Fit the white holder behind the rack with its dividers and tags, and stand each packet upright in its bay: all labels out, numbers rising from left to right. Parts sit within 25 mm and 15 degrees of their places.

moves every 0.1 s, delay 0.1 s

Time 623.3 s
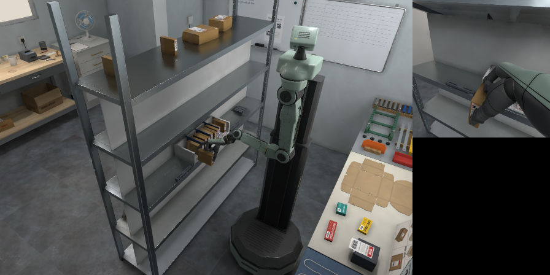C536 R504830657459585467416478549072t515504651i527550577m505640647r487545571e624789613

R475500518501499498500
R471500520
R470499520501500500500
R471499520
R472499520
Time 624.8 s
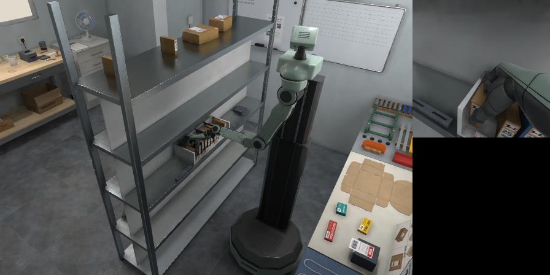C536 R471838680460586468415478548072t515504651i527550577m505640647r487545571e589784638

hold
hold
hold
Rt506491499m500506499
Rt506484497m500507498
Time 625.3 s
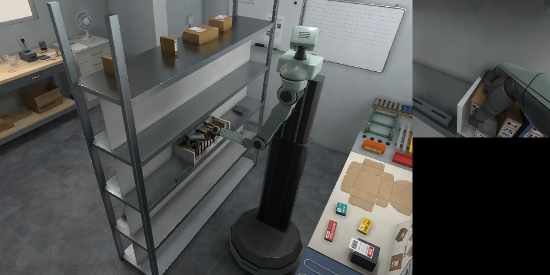C536 R471839680460586468415478548072t515504651i527550577m505640647r487545571e589784638

Rt506482496m500507498
Rt504488497m500505498
Rt500494498m500501500
Rt498499500
Rt498501500m501499501
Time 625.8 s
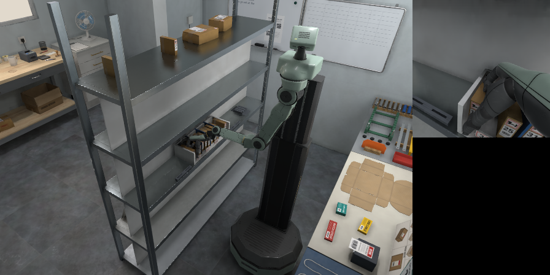C536 R471840680460586468415478548095t523485647i527550577m505647645r487545571e590784638

Rm501498501
hold
R500500500t499498500m500499500
Rt499497499m500501500
Rt499497499
